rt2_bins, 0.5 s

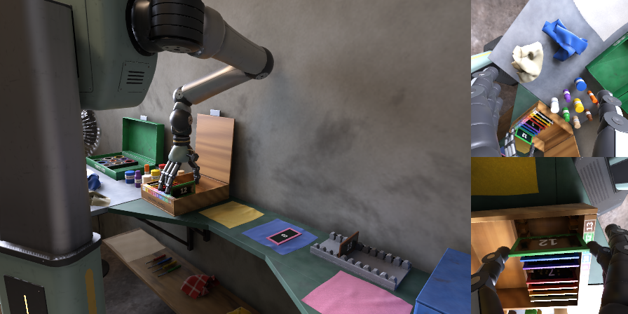R 375 -67 94, 1 0 -100, -90 44 -1, 103, tips 0 -63 145, 23 79 145, 0 58 147, -23 78 145. L 368 373 303, -1 0 -100, 97 25 -1, 126, tips 0 76 145, 23 -74 147, 0 -74 147, -23 -74 147. Base. Camera -543 -585 454, 92 32 -24, 33 -94 2

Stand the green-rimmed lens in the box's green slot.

0 128 128 119 128 128 128 77 128 128 128 128 128 128 128 128 128 128 128 128 128 128 128 128 128 128 0 128 128 128 128 128 128 128 128 128 128 128 128 128 128 128
